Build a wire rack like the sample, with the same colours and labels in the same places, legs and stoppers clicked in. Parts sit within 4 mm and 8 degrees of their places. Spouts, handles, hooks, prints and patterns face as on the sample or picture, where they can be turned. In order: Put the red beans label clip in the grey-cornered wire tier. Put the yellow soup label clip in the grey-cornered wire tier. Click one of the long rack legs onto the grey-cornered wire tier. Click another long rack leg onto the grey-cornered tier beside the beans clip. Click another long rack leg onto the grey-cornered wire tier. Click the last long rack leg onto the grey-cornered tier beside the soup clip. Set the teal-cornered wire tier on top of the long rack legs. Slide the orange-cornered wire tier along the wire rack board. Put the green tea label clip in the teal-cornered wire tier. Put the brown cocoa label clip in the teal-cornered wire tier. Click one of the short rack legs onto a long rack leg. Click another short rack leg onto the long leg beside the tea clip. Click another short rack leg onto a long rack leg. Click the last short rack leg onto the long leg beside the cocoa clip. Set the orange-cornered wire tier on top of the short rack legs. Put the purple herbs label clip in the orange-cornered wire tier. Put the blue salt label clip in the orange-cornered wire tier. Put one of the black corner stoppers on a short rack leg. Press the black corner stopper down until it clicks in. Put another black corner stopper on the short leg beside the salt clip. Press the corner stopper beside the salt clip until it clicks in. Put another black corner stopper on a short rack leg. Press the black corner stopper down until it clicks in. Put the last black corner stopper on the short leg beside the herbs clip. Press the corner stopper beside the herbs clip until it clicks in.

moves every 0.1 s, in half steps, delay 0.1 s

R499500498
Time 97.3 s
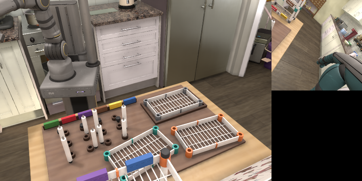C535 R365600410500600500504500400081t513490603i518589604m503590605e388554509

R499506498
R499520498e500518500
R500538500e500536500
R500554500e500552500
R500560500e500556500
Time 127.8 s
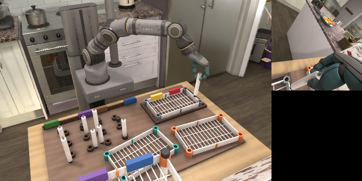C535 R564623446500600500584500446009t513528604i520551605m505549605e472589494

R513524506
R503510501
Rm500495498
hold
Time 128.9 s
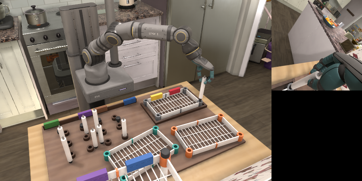C535 R568628448500600499585500447009t513528604i520551605m505549605e474591494

R497500499
R496502500499500498500
R496506500
R496506500498500497500
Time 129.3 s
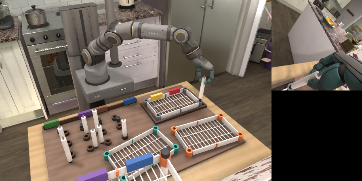C535 R568628448501600499585499447009t513528604i520551605m505549605e474590494

R497508499499500498500
R499508498
R499510498
R499512498
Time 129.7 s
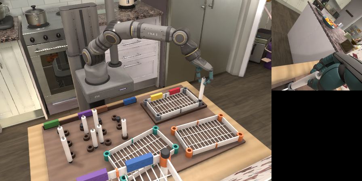C535 R568630448501600499585498447009t513528604i520551605m505549605e473590494

R497510499
Rt499510498
hold
hold
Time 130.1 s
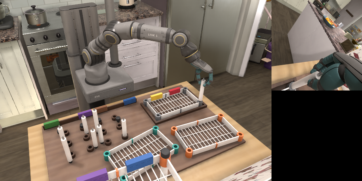C535 R568631448501600499585498447009t512528605i520551605m505549605e473589494

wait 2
R499500498t501514495i499493498m500493497
R499504498
R499508498t501516494i499492497m500491496
R497512499
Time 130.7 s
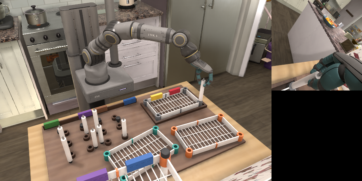C535 R568632448501600499585498447009t512528605i520551605m505549605e473589494

R497512499
R497512499
R499516498t502517494i498491498m499490496
R499518498t502519493i498490497m499489495
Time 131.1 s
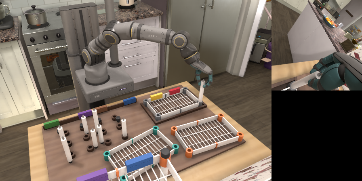C535 R568633448502600498585497447009t512529605i520550605m505549605e473589494

R499522498t502521491i498489496
R499526498m500489495
R499528498
R499532498t503521491i498490496
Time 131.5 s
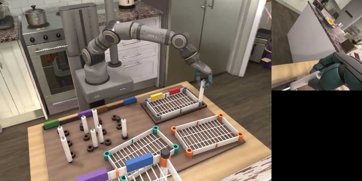C535 R568633448503600498585497447007t512529604i521550605m505549605e472589494

R499534498
R501502497500500500500
R501500497501500502500
hold
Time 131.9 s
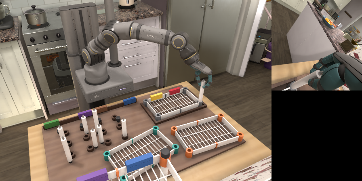C535 R568633448503600497585496447007t513530604i521551605m505549605e472589494

hold
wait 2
R498502501501500502500t502518493i498491497m500491495
Rt501508498i499496499m500496498
R498500501t500499500i500501500m500501500
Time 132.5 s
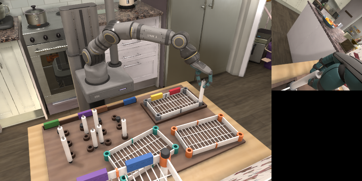C535 R568633448502600498585497447008t513529604i521551605m505549606e472589494

R498500501501500502500t500499500
Rt500498500i500502500m500502500
R500496500t500498500i500502500m500502500
R499482498t500496500i500504500m500505500
R496462498t500490500i499510500m500513499
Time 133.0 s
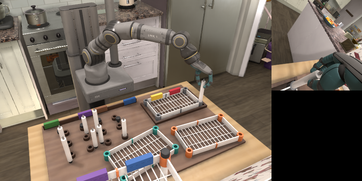C535 R568633448501600498585498447014t513527604i521554605m505552606e473589494

R486440490t500488500i499511500m500513499
R470426479i499507500
R440428465500504500500m500503500
R411440457500508500500
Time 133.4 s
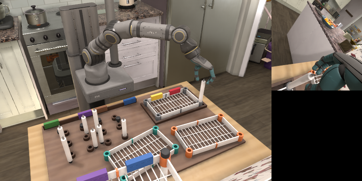C535 R567626447501600498585498447035t513516604i520564605m505564605e473589494

R384458455500516500500
R371472456501522502500
R363482456501528502500
R362488457501532502500
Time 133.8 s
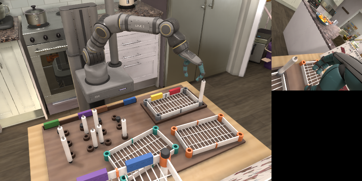C535 R548617439501600498580498440037t513514604i520564605m505565605e458579497

R362490457501536502500
R360490458501540502500
R360492458502542503500
R362494457501542502500
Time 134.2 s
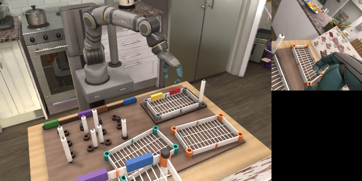C535 R526615432500600498566499425037t513514604i520564605m505565605e449572505

R362496457501542502500
R363496456501542502500
R363498456501542502500
R362500454501540502500
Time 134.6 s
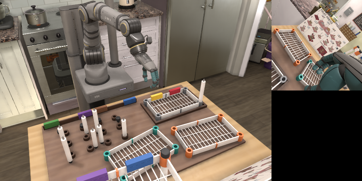C535 R504615425500600499547499412037t513514604i520564605m505565605e444569512

R362504454503538501500
R362506454503534501500
R364510453501530502500
R365516455501526502500
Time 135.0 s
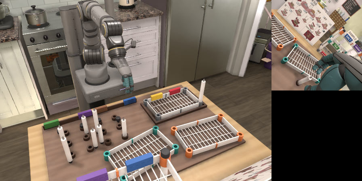C535 R485615418499600500529500404037t513514604i520564605m505565605e442569513

R371526456501520502500
R382536459501514502500
R409544468
R439544479
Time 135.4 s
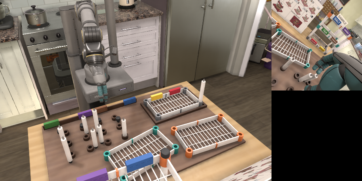C535 R464619411499600501517501402037t513514604i520564605m505565605e439569512

R469534489500502500500
hold
hold
hold
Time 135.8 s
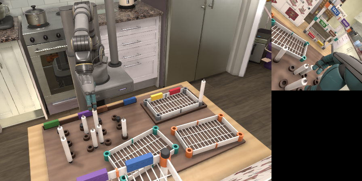C535 R456625408499600501516501401037t513514604i520564605m505565605e438570510

hold
hold
hold
R502500499
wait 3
R500514500t500502500i500497500m500498500
R501528502499500498500t500505500i500495500m500495500
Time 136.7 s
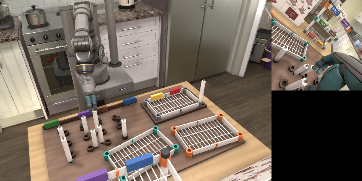C535 R457625408499600501515501401037t513514604i520564605m505565605e438570510

R499544503
R501552502t500504500i500495500m500495500
R498550501497500499500t500503500i500495500m500495500
R500544500t500503500i500495500m500495500
